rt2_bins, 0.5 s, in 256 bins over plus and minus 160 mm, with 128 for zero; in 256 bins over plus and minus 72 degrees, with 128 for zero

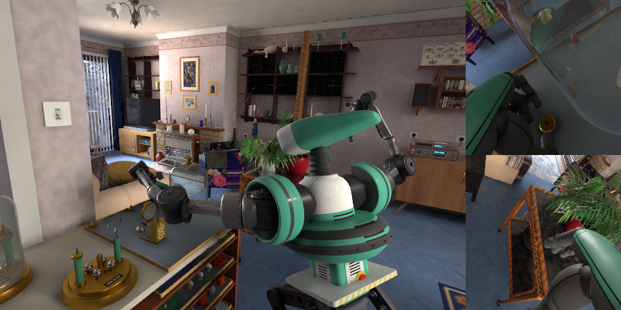R 381 -426 1156, 0 -1 -100, 100 -1 0, 96, tips 15 -12 123, 21 106 124, 4 106 125, -13 107 122, -28 104 102. L 641 367 832, -13 -7 -99, -49 87 0, 22, tips 17 -21 106, 17 -73 108, 6 -43 74, -10 -40 66, -22 -39 60. Base. Camera -447 641 1332, 85 -48 -22, -48 -87 4

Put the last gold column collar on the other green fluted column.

0 128 128 128 128 128 128 0 128 128 128 128 128 128 128 128 128 128 128 128 128 128 128 129 128 112 128 127 128 218 128 125 128 128 134 128 128 128 128 128 128 128 128 128 128 128 128 128
